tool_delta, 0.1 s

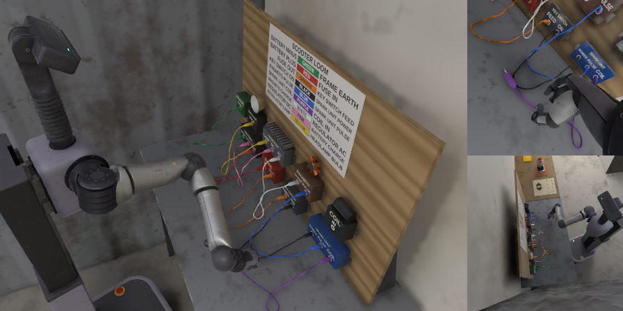R 29 1025 669, -9 99 14, 84 0 54, 12, tips 14 22 90, 14 57 91, 5 36 62, -9 34 56. Base. Camera 1062, 0 65 76, 100 0 0

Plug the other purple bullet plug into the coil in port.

R500500533500501500501t500500500i500500500m500500500r500500500 B500500500
